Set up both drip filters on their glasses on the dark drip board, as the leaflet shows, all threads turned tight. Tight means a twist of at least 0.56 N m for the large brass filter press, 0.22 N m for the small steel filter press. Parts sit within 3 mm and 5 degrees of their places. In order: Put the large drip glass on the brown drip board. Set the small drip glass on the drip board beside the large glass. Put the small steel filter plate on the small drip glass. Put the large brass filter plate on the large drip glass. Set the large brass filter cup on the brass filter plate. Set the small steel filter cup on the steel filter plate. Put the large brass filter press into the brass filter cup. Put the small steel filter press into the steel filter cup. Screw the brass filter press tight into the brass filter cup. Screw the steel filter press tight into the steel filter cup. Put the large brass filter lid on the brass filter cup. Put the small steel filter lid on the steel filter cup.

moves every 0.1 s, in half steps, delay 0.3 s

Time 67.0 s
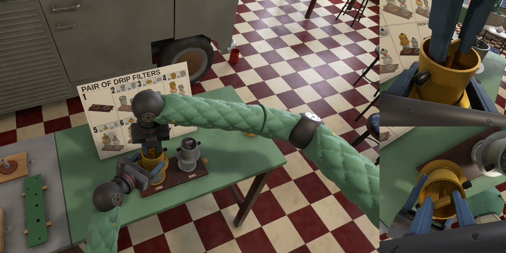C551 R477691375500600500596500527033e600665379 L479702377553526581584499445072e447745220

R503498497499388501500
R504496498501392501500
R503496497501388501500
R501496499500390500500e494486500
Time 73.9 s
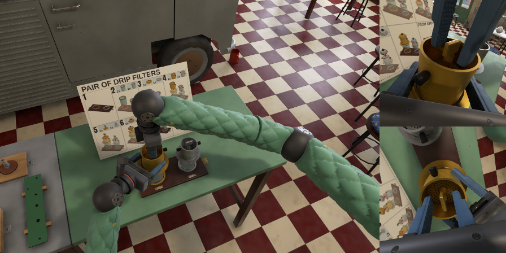C551 R477692375500600500530500405033e596677375 L479702377553526581584499445072e447745220

R503496500500388500500e502470510
R501496499500390500500
R503496497500388500500
R503496497500388500500
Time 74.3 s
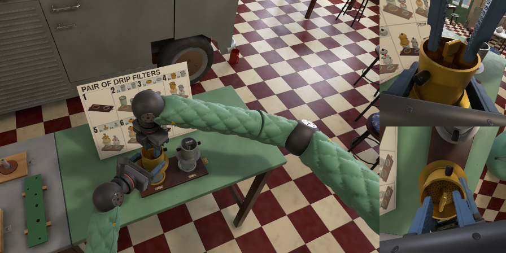C551 R477691375500600500581500442033e599671377 L479702377553526581584499445072e447745220

R504496498500388500500
R503496500499388501500e499480504
R503496500499388501500
R503498497500390500500
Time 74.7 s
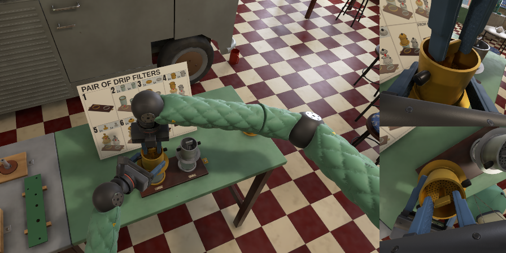C551 R477691375500600500598499521033e600664380 L479702377553526581584499445072e447745220

R503496497500386500500
R501496499500390500500
R501496499500390500500e494486500
R503496497499388501500
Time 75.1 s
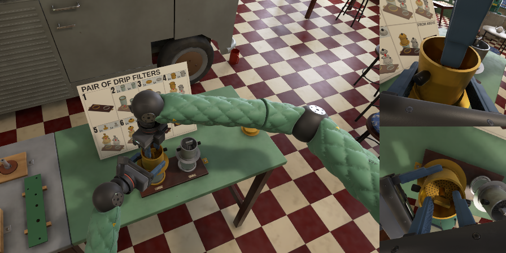C551 R477692375500600500549500587033e601658381 L479702377553526581584499445072e447745220

R503496497499388501500
R503496500500390500500
R503496500500390500500
R503496497500388500500e496494499
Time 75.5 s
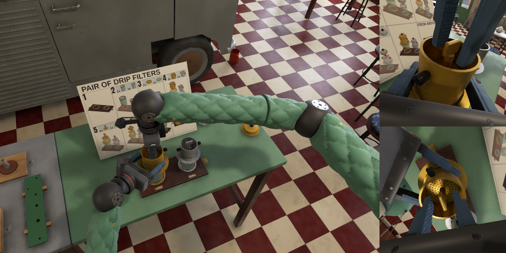C551 R477692375500600500468500595033e602654382 L479702377553526581584499445072e447745220

R503496497500388500500
R501496499500388500500
R503496500500388500500
R504498498500390500500
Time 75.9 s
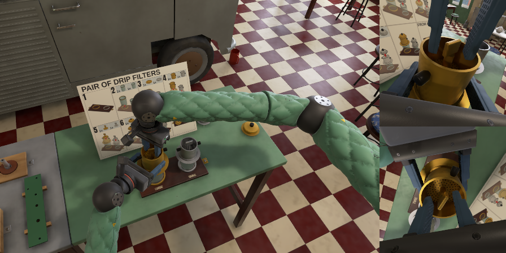C551 R477691375500600500408500540033e603650383 L479702377553526581584499445072e447745220

R503496497499390501500
R501496499499388501500e491500498
R503496500500390500500
R504498498500388500500
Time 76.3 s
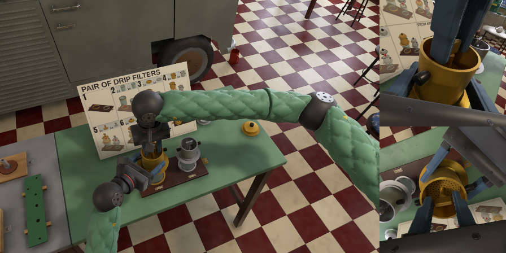C551 R477692375500600500409500458033e603646384 L479702377553526581584499445072e447745220

R503496497500396500500
R503498497500436500500
R501496499501478501500
hold
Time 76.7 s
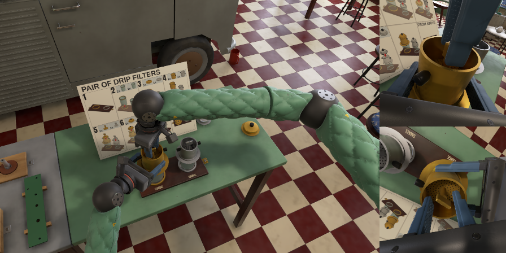C551 R477692375500600500470500405033e603644384 L479702377553526581584499445072e447745220

R503496500500500500467
hold
hold
hold
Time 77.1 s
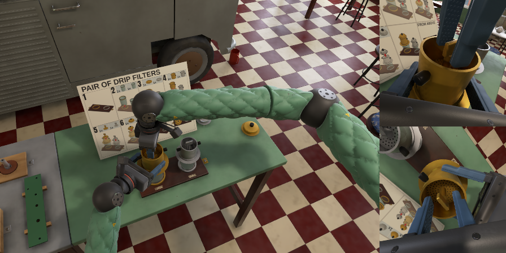C551 R477692375500600500488500401033e603643384 L479702377553526581584499445072e447745220

hold
hold
R503496500500508500500
R503496500500546500500
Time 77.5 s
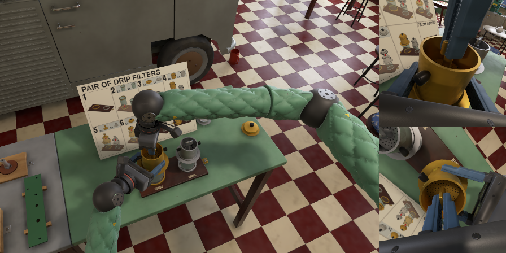C551 R477692375500600500488500401005e603643384 L479702377553526581584499445072e447745220

R503496497500588500500
R503496497500610500500e488522495
R503496500500612500500
R503496500500610500500
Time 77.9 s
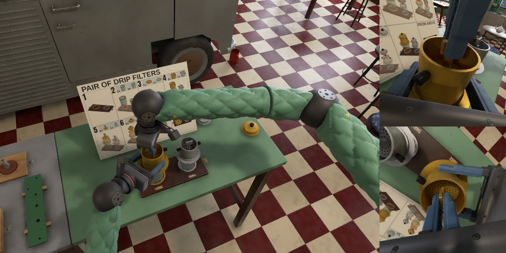C551 R477692375500600499466500406005e603643384 L479702377553526581584499445072e446745220

R503496500500612500500
R504496498501614499500
R503496500501610499500e487520494
R503496500500614500500
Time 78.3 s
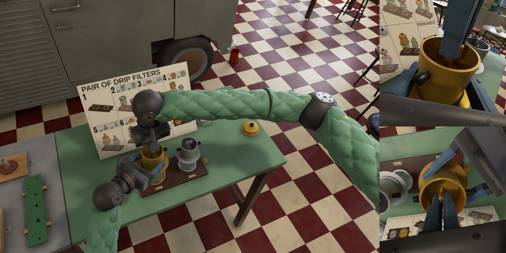C551 R477692375500600499407500463005e603646384 L479702377553526581584499445072e446745220

R503496500501614501500
R504496498503614500500
R504496498501610499500
R503496500500610500500e490524493
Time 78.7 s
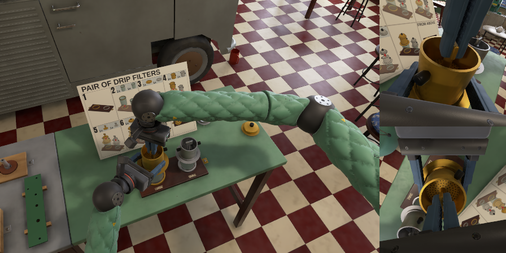C551 R477692375500600499411500545005e603649383 L479702377553526581584499445072e447745220

R503496500500612500500
R503496500501612499500
R503496497501610499500e487526491
R503496497500614500500
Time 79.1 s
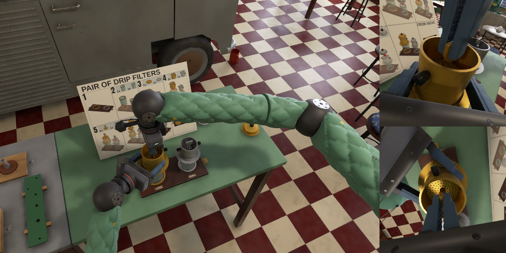C551 R477692375500600499474500596005e602653383 L479702377553526581584499445072e447745220

R503496497500612500500
R503496500500612500500
R503496500500610500500
R504496498500612500500e484532488
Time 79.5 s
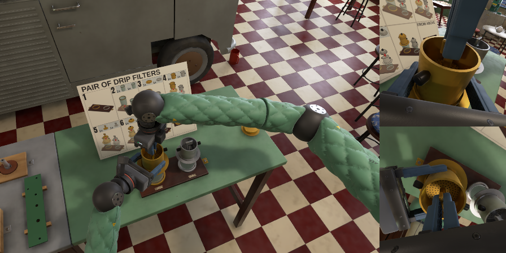C551 R477692375500600500554500584005e602658382 L479702377553526581584499445072e446745220

R504496498500612500500
R503496497500614500500
R503496500500614500500
R501494499500612500500e482534484
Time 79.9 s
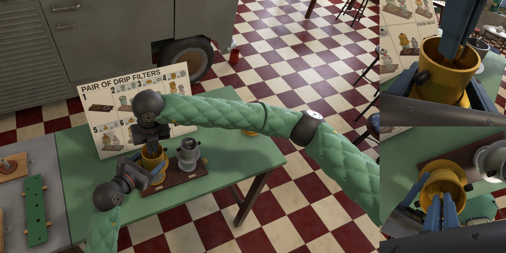C551 R477692375500600500598500518005e601663380 L479702377553526581584500445072e446745220

R503494500500610500500
R503496497500610500500 L501498499
R504496498500604500500
R503494497500568500500
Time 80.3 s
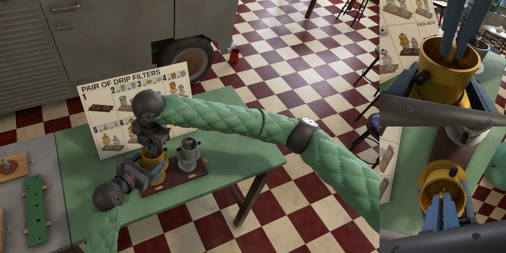C551 R477692375500600500578500438005e599670378 L479702377553526581584500445072e446745220

hold
hold
R503494500500500500500
R503494500500500500528
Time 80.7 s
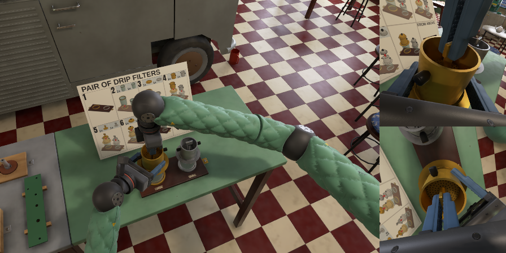C551 R477692375500600500529500404005e597675375 L479702377553526581584500445072e446745220

hold
hold
hold
R503498497
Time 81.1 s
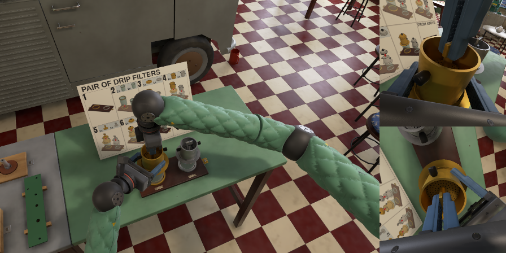C551 R477692375500600500529500404005e597676375 L479702377553526581584499445072e446745220

hold
R503498497500492500500
R503496497500454500500
R503496500500412500500e500476508
R503496500500392500500
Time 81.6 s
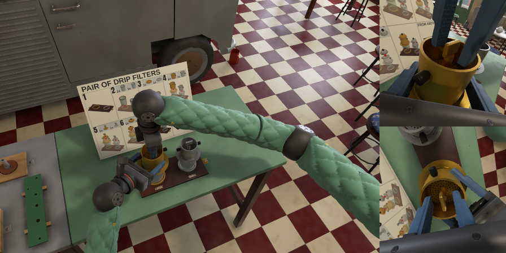C551 R477691375500600500529500404033e597675375 L478702377553526581584499445072e447745220

R503496497500390500500
R503496497500388500500
R501496499500388500500
R501496499500388500500e500474506
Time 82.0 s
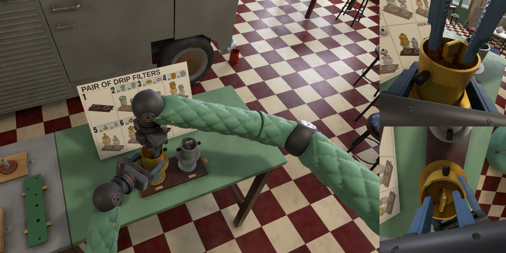C551 R477692375500600500575500434033e599671377 L478702377553526581584499445072e447745220

R503496497499390501500
R504496498499390501500
R503496500500390500500
R501498499501388501500e496486502
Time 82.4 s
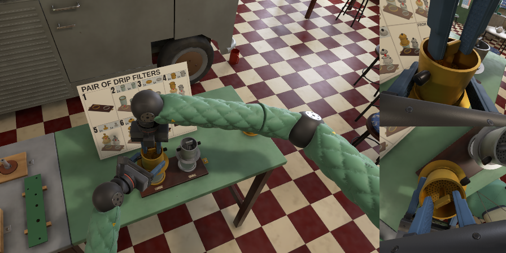C551 R477691375501600500599499512033e600663380 L478702377553526581584499445072e447745220

R503496497499388501500
R504496498499390501500
R503496500500388500500
R503496497500386500500
